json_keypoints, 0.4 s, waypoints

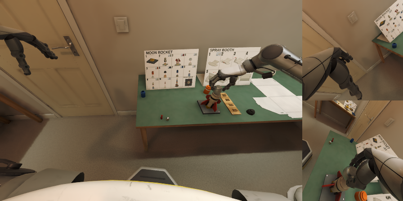R 605 -347 192, 0 0 -100, 29 96 0, 43, tips 14 21 134, 26 80 136, 7 80 135, -11 47 60. L 469 480 383, 0 0 -100, -100 0 0, 104, tips 9 10 133, 25 -112 135, 7 -113 135, -11 -113 131. Base. Camera 131 7 593, 65 6 -76, 9 -100 0
{"right": {"points": [604.7, -346.7, 311.9, 595.9, -377.0, 191.9, 613.9, -316.7, 191.9], "thumb": [13.7, 21.0, 134.0], "index": [25.8, 79.9, 135.6], "middle": [7.1, 80.4, 135.5], "ring": [-10.7, 46.9, 60.4]}, "left": {"points": [469.6, 480.6, 503.0, 407.6, 480.4, 383.1, 531.3, 480.5, 382.9], "thumb": [8.8, 9.9, 133.1], "index": [24.9, -112.5, 134.8], "middle": [6.5, -112.6, 135.3], "ring": [-11.4, -113.2, 131.3]}, "base": [0.0, 0.0, 0.000]}

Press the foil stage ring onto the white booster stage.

{"right": {"points": [609.6, -366.2, 291.3, 600.9, -389.4, 171.5, 618.8, -344.9, 171.2], "thumb": [14.7, 44.0, 128.0], "index": [24.7, 67.5, 133.3], "middle": [6.4, 68.4, 132.2], "ring": [-10.7, 46.2, 60.5]}, "left": {"points": [470.0, 480.7, 502.8, 408.1, 480.5, 382.9, 531.8, 480.6, 382.7]}}
